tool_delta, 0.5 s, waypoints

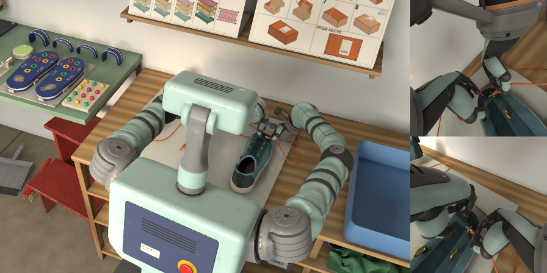R 298 1057 1079, -55 80 -23, 26 42 87, 0, tips 15 31 90, 16 45 92, 6 38 52. L 264 1036 1097, 8 100 -5, -40 -2 -92, 6, tips 15 -26 91, 15 -53 92, 5 -37 62. Base. Camera 1123, 4 70 72, 100 -5 0

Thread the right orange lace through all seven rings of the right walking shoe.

R504500501500499500500t502514492i503486490m500500500 L503501508500500500499t500500500i500500500m500500500 B500500500
